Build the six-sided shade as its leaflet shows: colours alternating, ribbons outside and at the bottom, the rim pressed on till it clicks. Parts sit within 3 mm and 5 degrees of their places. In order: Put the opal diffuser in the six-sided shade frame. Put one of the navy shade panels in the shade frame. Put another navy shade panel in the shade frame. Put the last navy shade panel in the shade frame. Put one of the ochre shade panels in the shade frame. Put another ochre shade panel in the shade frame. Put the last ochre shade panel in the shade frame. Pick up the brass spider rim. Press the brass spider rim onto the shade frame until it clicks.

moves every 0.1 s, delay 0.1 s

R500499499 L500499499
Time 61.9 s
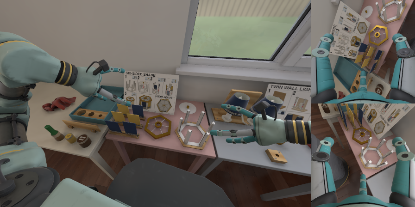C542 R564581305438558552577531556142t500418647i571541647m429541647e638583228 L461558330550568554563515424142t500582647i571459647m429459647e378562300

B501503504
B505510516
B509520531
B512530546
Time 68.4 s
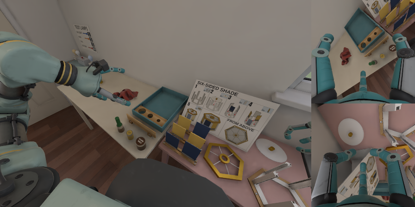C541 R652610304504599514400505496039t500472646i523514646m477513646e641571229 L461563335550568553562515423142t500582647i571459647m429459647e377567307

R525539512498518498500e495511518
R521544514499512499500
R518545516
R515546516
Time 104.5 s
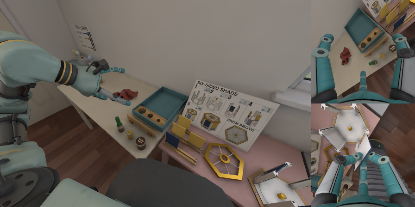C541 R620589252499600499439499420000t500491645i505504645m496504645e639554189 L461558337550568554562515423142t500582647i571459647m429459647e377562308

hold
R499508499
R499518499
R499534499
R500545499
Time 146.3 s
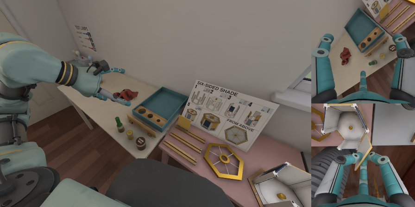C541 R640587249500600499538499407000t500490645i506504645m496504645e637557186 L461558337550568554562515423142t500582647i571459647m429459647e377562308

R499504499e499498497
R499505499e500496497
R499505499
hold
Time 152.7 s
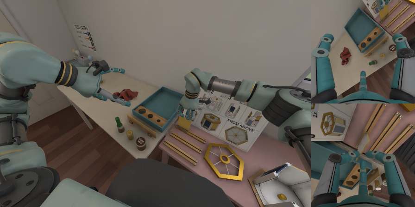C541 R543618350504600503439505421020t500481646i515509646m485509646e590554297 L461563335550568553562515423142t500582647i571459647m429459647e377567306

hold
hold
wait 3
R502499498
hold
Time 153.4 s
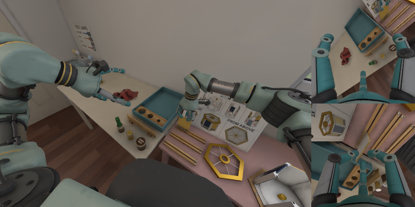C541 R543619350503600504440505420026t500479647i518510647m482510647e590554297 L461563335550568553562515423142t500582647i571459647m429459647e377567306

hold
hold
hold
R502505499t500501500i499500500m501500500
R502511499500500501500
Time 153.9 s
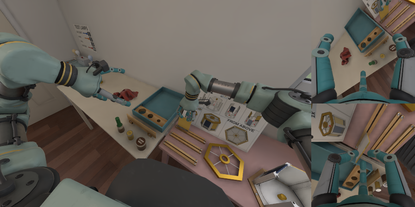C541 R543620350503600504440505420026t500479647i518510647m482510647e590554297 L461563335550568553562515423142t500582647i571459647m429459647e377567306

R503516499t500504498i494497497m506496497
R502517499t500503500i497498500m503498500
R502514499t500504500i497498500m504498500
R501511499t500503501i498499501m502499501
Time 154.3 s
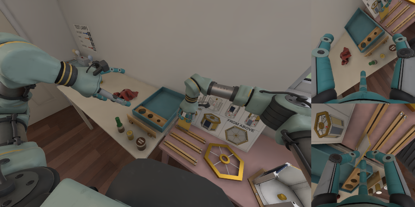C541 R544624350503600503440504420018t500482646i514509646m486508646e591557297 L461563335550568553562515423142t500582647i571459647m429459647e377567306

R501506499t500504500i497498500m504498500
Rt500504500i497498500m504497500
Rt500504500i496498500m504497500
Rt500504500i497498500m504497500
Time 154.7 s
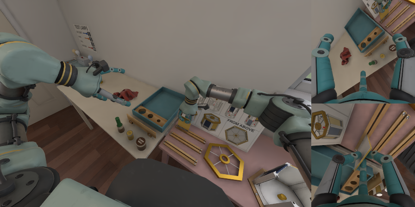C541 R544627350503600504440504420010t500487646i511507646m489506647e591559297 L461563335550568553562515423142t500582647i571459647m429459647e377567306

Rt500499500i496498500m501500500
Rt500499500i496497500
Ri496497500m499500499
Ri496497500
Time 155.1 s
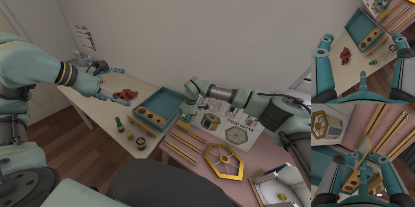C541 R544627350503600504440504420006t500487647i508505647m491506647e591559297 L461563335550568553562515423142t500582647i571459647m429459647e377567306

R500497499t500510495i489493493m512493493
R500490498t500522487i476485479m526485480
R500479498t500532477i466480463m536479465
R500464498t500531477i466480462m535480464
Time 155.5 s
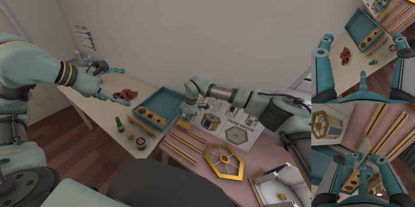C541 R544626350503600503440504420000t500489646i504503646m494503645e591559297 L461563335550568553562515423142t500582647i571459647m429459647e377567306

R500449498499501501500t500530478m534480465
R501435498498501501500
R503424497498502502500
R510422488498505502500
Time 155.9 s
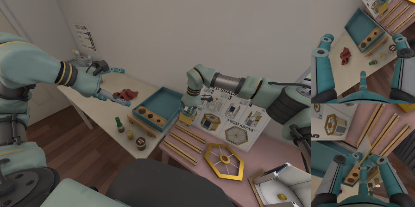C541 R544610350502600502439503421000t500490645i504503645m495503644e591550297 L461563335550568553562515423142t500582647i571459647m429459647e377567306

R521426475498509502500
R534441458498514502500
R545457446498519501500
R553474436499522501500
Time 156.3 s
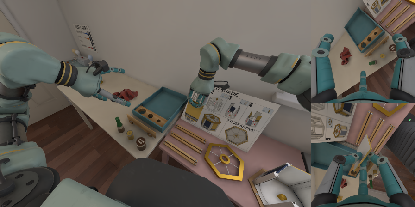C541 R550589342500600501431501427000t500490645i504503645m495503644e596536291 L461563335550568553562515423142t500582647i571459647m429459647e378567306

R556486432499524501500
R558494430499525500500
R558498429499525500500
R558500429499525500500
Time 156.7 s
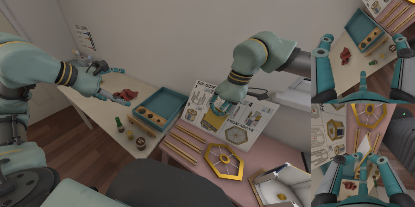C541 R567584322499600501415500447000t500490645i504503645m495503644e615533275 L461563335550568553562515423142t500582647i571459647m429459647e377567306

R558501428499525500500
R558501428499526500500
R558501428499526500500
R558501429499526500500
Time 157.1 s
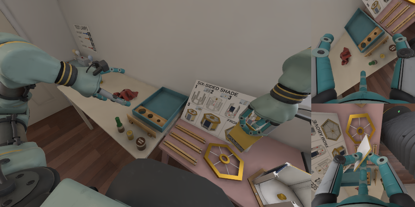C541 R585584300499600501404499472000t500490645i504503645m495503644e631537253 L461563335550568553562515423142t500582647i571459647m429459647e377567306

R557501430499525500500
R554501434499523500500
R548501440499521500500
R539504451499517500500
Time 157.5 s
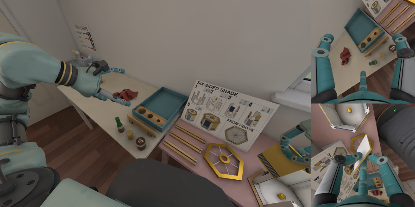C541 R602585279499600501400499498000t500490645i504503645m495503644e640542226 L461563335550568553562515423142t500582647i571459647m429459647e377567306

R529507463499513500500
R518511477499508500500
R509512488
R503511495
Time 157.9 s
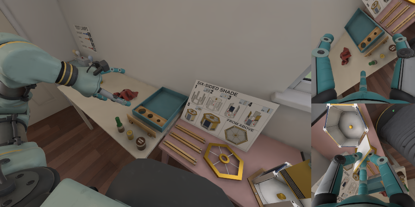C541 R612582271498600500401498511000t500490645i504503645m495503644e642543211 L461558337550568554562515423142t500582647i571459647m429459647e377562308

R500508498
R500506499
R499505499
hold
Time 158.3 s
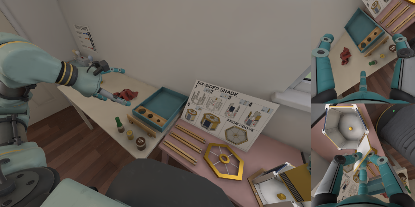C541 R612585270499600500401499512000t500490645i504503645m495503644e642545209 L461558337550568553562515423142t500582647i571459647m429459647e377562307

hold
R500500499
hold
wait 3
R498499500
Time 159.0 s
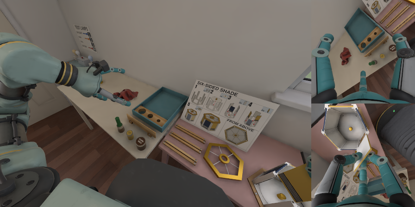C541 R612586270499600500401499512000t500490645i504503645m495503644e642545209 L461558337550568554562515423142t500582647i571459647m429459647e377562307

hold
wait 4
R499499499
R498500499
R498502499
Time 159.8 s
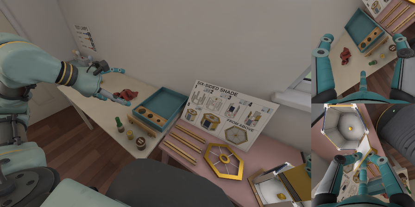C541 R612587270499600500401499512000t500490645i504503645m495503644e642545209 L461558337550568554562515423142t500582647i571459647m429459647e377562307

R498503499
R499504499
R499505498
R500506499
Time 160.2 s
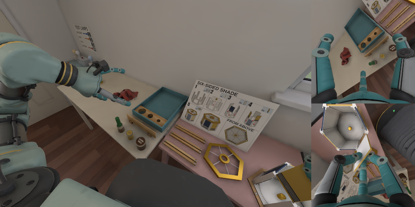C541 R611588270499600500401499512000t500490645i504503645m495503644e642546209 L461558337550568554562515423142t500582647i571459647m429459647e377562307

R500505499
R500503499
hold
R499500499
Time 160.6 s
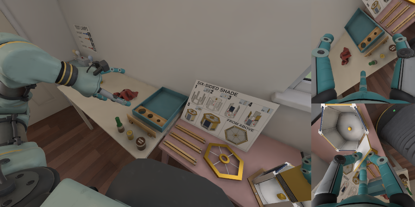C541 R612590270499600500401499512000t500490645i504503645m495503644e642546209 L461558337550568554562515423142t500582647i571459647m429459647e377562307

hold
hold
hold
R500508499
R500518499
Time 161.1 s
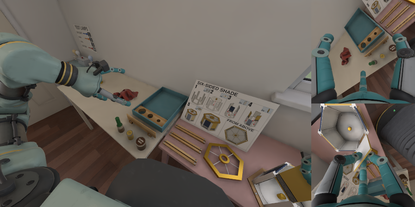C541 R611590270499600500401499512000t500490645i504503645m495503644e642547209 L461558337550568554562515423142t500582647i571459647m429459647e377562307

R500534498
R500546498
R500555498
R500557498
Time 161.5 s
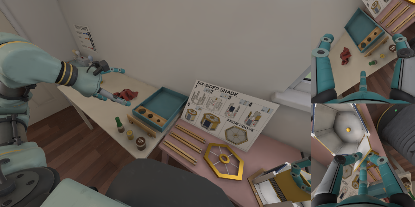C541 R612601270499600499401499512000t500490645i504503645m495503644e643549208 L461558337550568554562515423142t500582647i571459647m429459647e377562307

R499550499
R499541499
R499529499
R499519499
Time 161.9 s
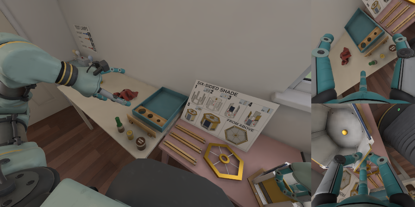C541 R612617270499600499401499512000t500490645i504503645m495503644e642553207 L461558337550568553562515423142t500582647i571459647m429459647e377562307

R500511499
hold
R500501499
hold
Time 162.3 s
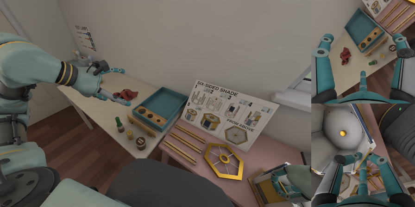C541 R612621270499600500401499512000t500490645i504503645m495503644e643554207 L461558337550568554562515423142t500582647i571459647m429459647e377562307

hold
Rt500516490i480488484m520488485
R500498499t500499500i499500500m501500500
Rt500499500i501501500m499501500
Rt500498500i502501500m498501500
Rt500498499i502501499m498501499
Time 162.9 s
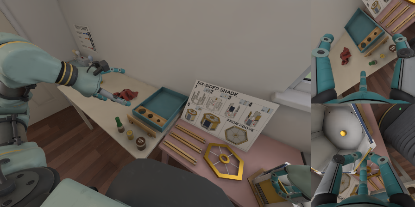C541 R612620270499600500401499512004t500487646i506505646m493505645e643554207 L461558337550568554562515423142t500582647i571459647m429459647e377562307

Rt500492500i509505500m493504500
Rt500489500i511506500m491505501
Rt500493501m491504502
Rt500499501i506502501
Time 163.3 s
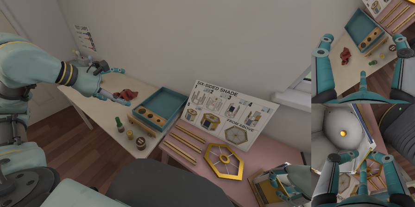C541 R612620270499600500401499512022t500478646i515509646m486509645e643554207 L461558337550568554562515423142t500582647i571459647m429459647e377562307

Rt500501501m497502501
hold
R499497499t500496500i504502500m495503500
R499490499t500488500i511507500m488506500
R499479500t500482500i516510500m484509500
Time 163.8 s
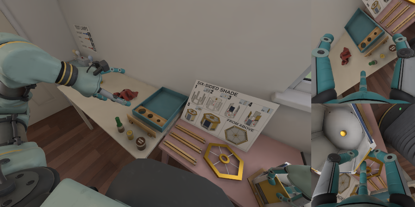C541 R612620270499600500401499512029t500477647i519511647m481511647e643554207 L461558337550568554562515423142t500582647i571459647m429459647e377562307

R498464502
R494453507
R483456525m497502500e502483536
R471467545e500481565
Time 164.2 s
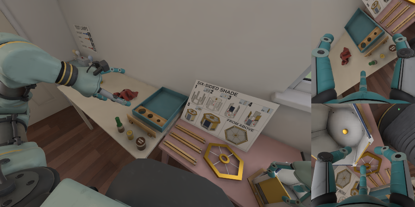C541 R611612271499600500401499512063t500460647i534520647m466520647e643553207 L461558337550568554562515423142t500582647i571459647m429459647e377562307

R461483562500500499500e496481585
R455497570
R456515567
R461531558
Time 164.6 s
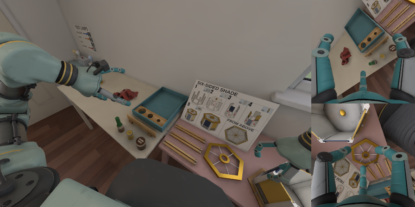C541 R600604290500600499401500512065t500459647i535521647m465520647e641547237 L461558337550568554562515423142t500582647i571459647m429459647e377562308

R470546543
R479556530
R488560517
R494559508
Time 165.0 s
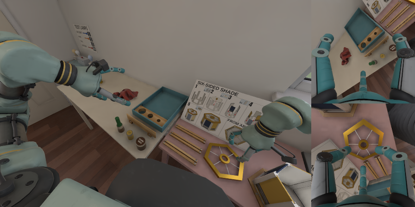C541 R591620301500600499401500513065t500459647i535521647m465520647e637556247 L461563335550568553562515423142t500582647i571459647m429459647e377567306

R498550502
R499539500
R500526499
R500517499
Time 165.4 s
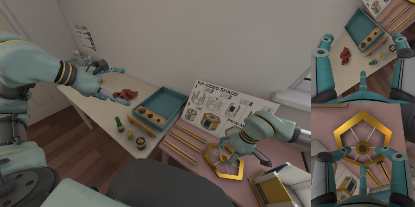C541 R589638303500600500401500513065t500459647i535521647m465520647e635567251 L461563335550568553562515423142t500582647i571459647m429459647e377567306

hold
hold
hold
hold
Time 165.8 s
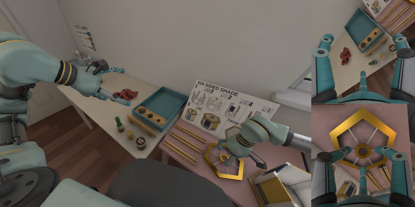C541 R589642303500600500401500513065t500459647i535521647m465520647e635568251 L461563335550568553562515423142t500582647i571459647m429459647e377567306

hold
R500506498t500503499i497498499m503498499
R500512499t500507498i491494498m509495498
R501517499t500503499i496497499m504498499
R501518499t500508499i490494498m510494498
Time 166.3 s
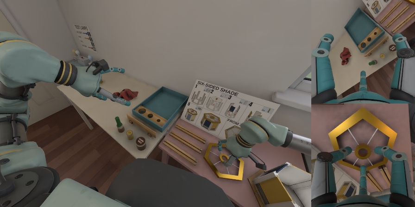C541 R589643303500600500401500513058t500462646i532519646m468518646e635569251 L461563335550568553562515423142t500582647i571459647m429459647e377567306

R501515499t500503501i497499501m502499501
R500511499i498499501m502499501
Rt500502501i503502501m497502501
Rt500504501m498501501
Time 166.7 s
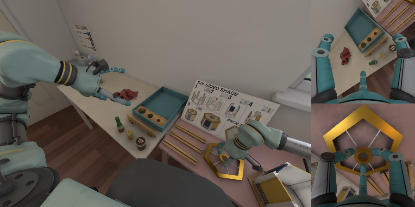C541 R590648303500600500401500513048t500467646i527516646m473516646e634572251 L461563335550568553562515423142t500582647i571459647m429459647e377567306

Rt500504500
Rt500505498i493496498m506496498
Rt500518493i476486490m524486490
Rt500528485i464479477m536479477
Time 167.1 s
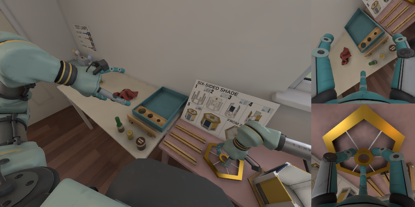C541 R589649303500600500401500513046t500471646i528516646m472516646e634573251 L461563335550568553562515423142t500582647i571459647m429459647e377567306

Rt500531483i461478473m539478473
hold
R500497499
R500490499
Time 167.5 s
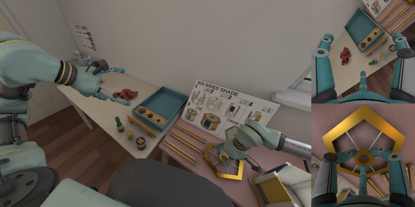C541 R589649303500600500401500513041t500474645i525515645m474514645e634573251 L461563335550568553562515423142t500582647i571459647m429459647e377567306

R500479499
R500464499e502479501
R500450499e503471500
R501436499e504463498
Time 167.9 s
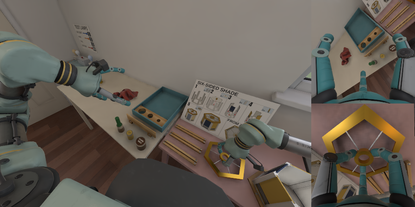C541 R589645303500600500401499513041t500474645i525515645m474514645e634570251 L461563335550568553562515423142t500582647i571459647m429459647e377567306

R502427497e503459497 Le500500500
R508423492500497500500
R515426484499494500500
R529436473500489500500
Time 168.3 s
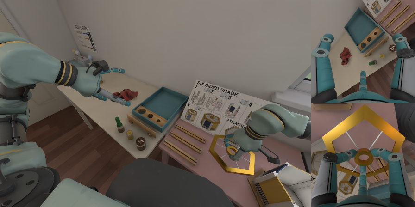C541 R590625303500600500401500512041t500474645i525515645m474514645e636558249 L461563335550568553562515423142t500582647i571459647m429459647e377567306

R541450461499485500500
R552467451500482500500
R559482446500480500500
R562492443500478500500
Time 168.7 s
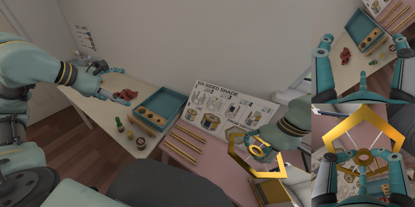C541 R601607293500600500400500498041t500474645i525515645m474514645e640550234 L461563335550568553562515423142t500582647i571459647m429459647e377567306

R562498443499478500500
R557500447499479500500
R551502452499481500500
R540506463500485499500
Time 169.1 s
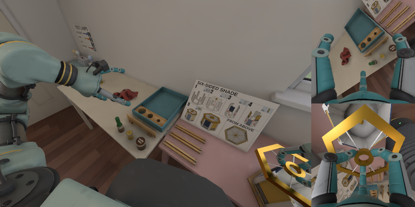C541 R622601276499600500404499473041t500474645i525515645m474514645e642549207 L460558337550568554562515423142t500582647i571459647m429459647e377562307

R528511473500489499500
R516514484
R507514492
R503511497
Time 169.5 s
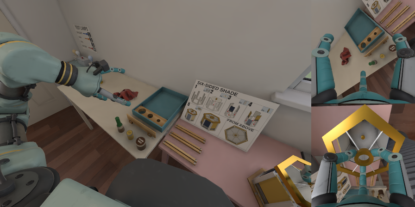C541 R631604268499600500408499462041t500474645i525515645m474514645e641552199 L461558337550568554562515423142t500582647i571459647m429459647e377562308

R500508499
R500506499
R499504499
Rt500529485i462477473m539480473
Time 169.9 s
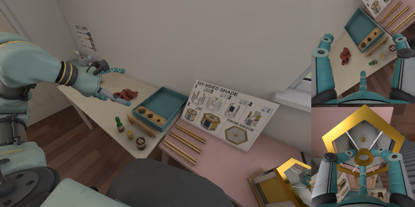C541 R632608268500600500408500461041t500474645i525515645m474514645e641553198 L461558337550568553562515423142t500582647i571459647m429459647e377562307

R499501499
hold
hold
hold
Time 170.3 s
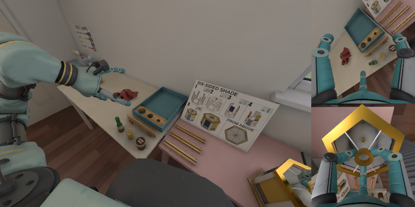C541 R632609268500600500408500461041t500474645i526513645m475515645e641553198 L461558337550568554562515423142t500582647i571459647m429459647e377562307

hold
R500498499500501500500
R500499500500502501500i461480473m537478474
R501501500499503502500
R500503500
R500504500
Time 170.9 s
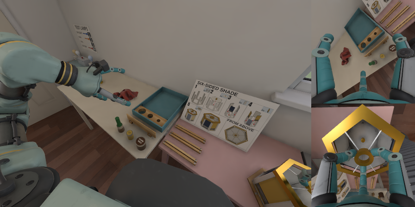C541 R632609268499600500407499463041t500474645i526514645m475515645e641553198 L461558337550568554562515423142t500582647i571459647m429459647e377562307

R499504500
R499504500
R499504499
R499504499
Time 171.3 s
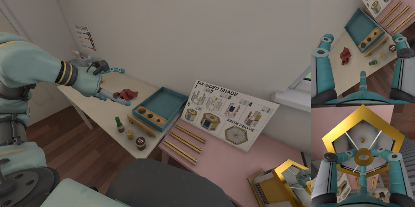C541 R632611268498600499407498464041t500474645i526514645m475515645e641553199 L460558337550568554562515423142t500582647i571459647m429459647e377562307

R499504499
R499504499
R499505499
hold
